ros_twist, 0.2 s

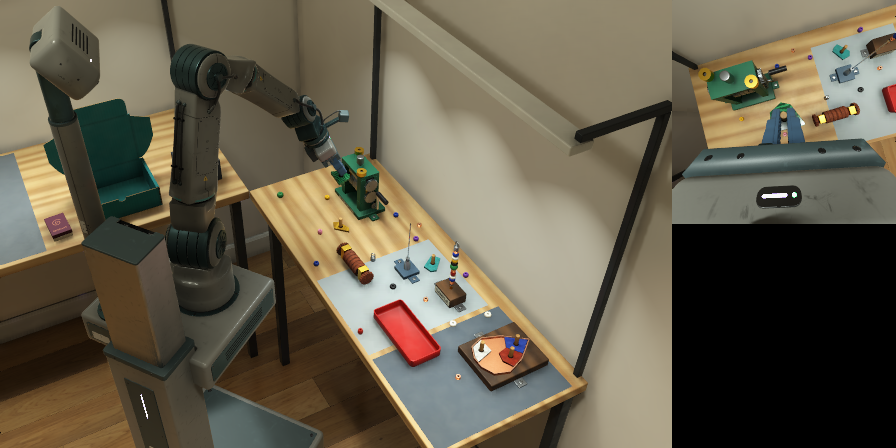R 511 -138 225, 33 -35 -88, -73 -68 -1, 9. Base. Camera -909 -839 1417, 67 34 -66, 45 -89 0

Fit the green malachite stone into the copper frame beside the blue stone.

twist: {linear: {x: -0.119, y: -0.172, z: 0.060}, angular: {x: 0.03, y: 0.01, z: -0.73}}
gripper: {position: 0.000}
cmd_vel: {linear: {x: 0.000, y: 0.000}, angular: {z: 0.00}}
